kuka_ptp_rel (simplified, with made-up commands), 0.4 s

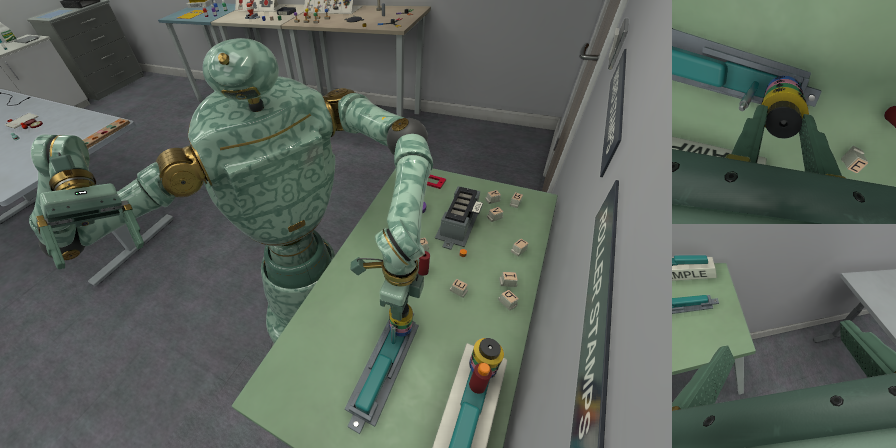R joints 12 76 61 138 -132 118 -33, 377 -403 385, 87 3 -49, 25 -88 40, 110. L joints 111 6 -111 54 -100 97 -129, 617 63 108, 1 1 -100, -58 82 0, 34. Torso joints 271. Base. Camera 962 -195 805, -66 27 -70, 48 87 -12

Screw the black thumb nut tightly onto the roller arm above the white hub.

L: PTP_REL {A1 0.45, A2 -0.12, A3 -1.06, A4 0.10, A5 1.42, A6 -0.75, A7 -33.49}
L: GRIP(49.1)
